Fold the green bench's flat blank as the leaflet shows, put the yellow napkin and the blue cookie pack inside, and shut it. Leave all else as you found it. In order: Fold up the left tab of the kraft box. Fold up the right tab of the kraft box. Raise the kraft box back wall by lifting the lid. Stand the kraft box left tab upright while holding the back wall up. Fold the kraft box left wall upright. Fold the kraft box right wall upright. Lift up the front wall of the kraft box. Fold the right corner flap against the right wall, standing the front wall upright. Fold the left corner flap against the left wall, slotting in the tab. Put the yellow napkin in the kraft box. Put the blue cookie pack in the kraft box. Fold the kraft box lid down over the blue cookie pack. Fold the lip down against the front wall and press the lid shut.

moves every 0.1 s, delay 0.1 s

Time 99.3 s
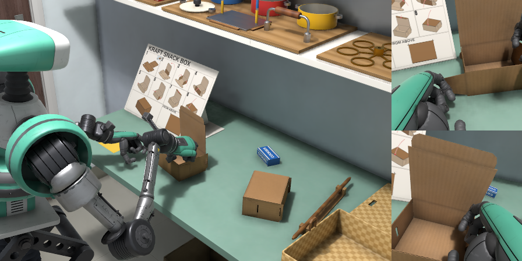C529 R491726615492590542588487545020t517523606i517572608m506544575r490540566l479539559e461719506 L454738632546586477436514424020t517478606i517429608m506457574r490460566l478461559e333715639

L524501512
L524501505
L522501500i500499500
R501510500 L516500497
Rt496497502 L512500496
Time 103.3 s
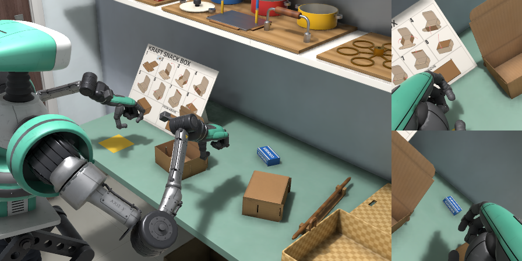C529 R517706592516597518566476571020t516523606i517572608m506544575r490540566l479539559e477700490 L446716651519598492419511443021t517478607i516427610m506457574r490460566l478461559e337696658

Lt500528515i500472512
Lt500526507i501478504
Lt497516500i501489499
Lt497507498
hold
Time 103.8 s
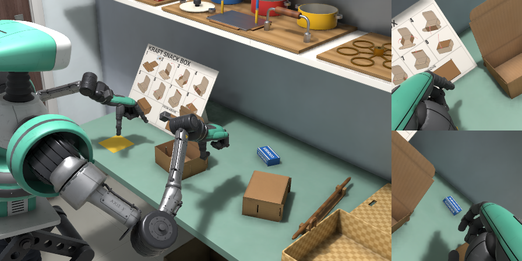C529 R517706592516597518566476571020t516523606i517572608m506544575r490540566l479539559e477700490 L446716651519598492419511443069t517510624i515396624m506457574r490460566l478461559e337696658

Lt499497501i500501500
L494506505500499503500t500491501i500506501
L484515514502497506500t500485501i500511501
R500500500 L475523523503496509500t500488500i500515501e479482502
L471527527503495510500t500490499i500513500e478479502
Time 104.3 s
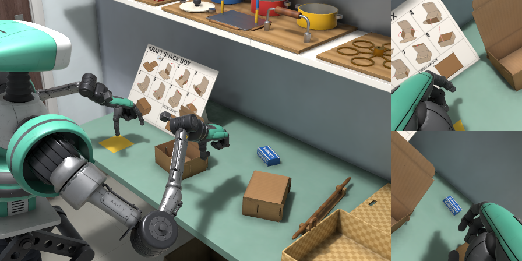C529 R517706592516597518566476571020t516523606i517572608m506544575r490540566l479539559e477700490 L442720655514599494420508441054t515500625i515404625m506457574r490460566l478461559e335695658

L472527526503495510500t500494500i500507500e481480502
L475525523503495510500t501476498i501522498m500500498r500499498l501500498
L482517516502497507500t500495500i500504500m500499500r499500500l501500500
L491507507t500502500i500497500m500500501
Li499490501m500500501r500500501
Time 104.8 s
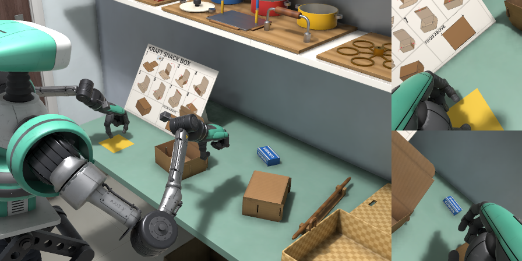C529 R517707592516597518566476571020t516523606i517572608m506544575r490540566l479539559e477700489 L430731666499600499424499435028t516483624i516423625m506456573r490460565l479461559e326686659

L500499500
hold
L499502500
L496512500
L494520500
L495520500
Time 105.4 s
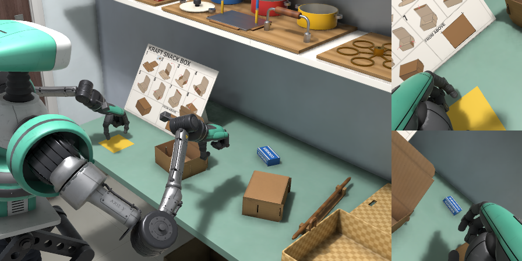C529 R517706592516597518566476571020t516523606i517572608m506544575r490540566l479539559e477700490 L429733666499600499424499436039t515490624i515416626m506457574r490460566l479461559e325685659

L497515500
L499511500
L500509500
hold
L499506499
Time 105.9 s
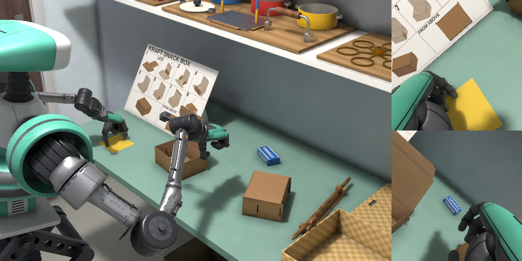C529 R517706591516597518566476571020t516523606i517572608m506544575r490540566l479539559e477700490 L428739666500600499424500436038t515490624i514417626m506457574r490460566l479461559e324686658

Lt500501500i501499500
hold
L499506500
L499505500
L499504500
hold
Li502499500
Lt500501501
hold
L500504499500500501500
Li500499500
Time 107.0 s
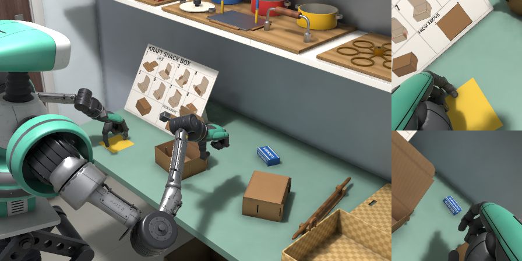C529 R517706591516597518566476571020t516523606i517572608m506544575r490540566l479539559e477700490 L428739666500600499424499435039t515490625i516416625m506457574r490460566l479461559e324686658

L499504500t500501500i499502500
L499504500t501494500i500508500m500500499r500500499l500500499
Lt501488499i500515499m500500497r500500497l500500497
Lt501486499i501515499
Lt501486498i501513498m500500497r500500497l501500497
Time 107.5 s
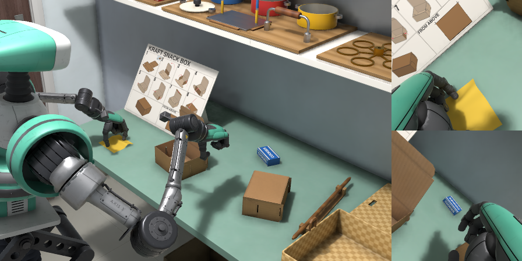C529 R517706591516597518566476571020t516523606i517572608m506544575r490540566l479539559e477700490 L428739666499600500424499435033t515487625i516422625m506456573r490460565l479461558e324687658

L499502500t501487498i501510499m500500497r500500497l501499498
L500500501t501490498i500508499m500500497r500500497l501499498
L500496501t500492499i500506499m500500497r500500497l500500498
L500492500t500494499i500505499m500500497r500500497l500500498
L499487499t500495500i500505500m500500497l500500498
